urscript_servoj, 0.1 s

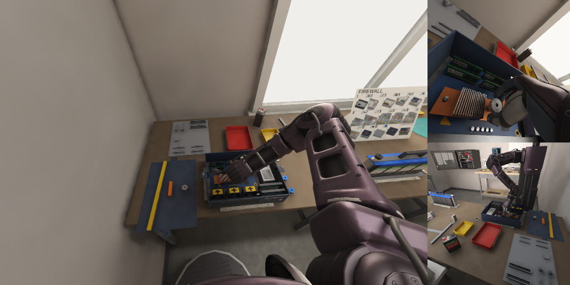R joints 89 35 -139 115 31 -71 138, 445 -183 58, -1 0 -100, 86 -51 -1, 30, tips 12 18 105, 20 60 105, 5 60 105, -8 34 51, -18 33 46. Torso joints 761. Base. Head -12 48. Camera 129 -19 661, 65 -14 -74, -21 -98 0
servoj([1.5540, 0.6151, -2.4261, 2.0007, 0.5334, -1.2396, 2.4169])
rq_move(162)
set_thumb([0.012, 0.018, 0.105])
set_index([0.020, 0.060, 0.105])
set_middle([0.005, 0.060, 0.105])
set_ring([-0.008, 0.034, 0.051])
set_little([-0.018, 0.033, 0.046])
set_torso([0.761])
set_base([0.000, 0.000, 0.0000])
set_head([-0.2105, 0.8367])

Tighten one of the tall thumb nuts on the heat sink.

servoj([1.4978, 0.8243, -2.3547, 2.0254, 0.2513, -0.9613, 1.9681])
rq_move(163)
set_thumb([0.013, 0.018, 0.105])
set_ring([-0.008, 0.033, 0.054])
set_little([-0.018, 0.033, 0.047])
set_base([0.000, 0.000, -0.0003])
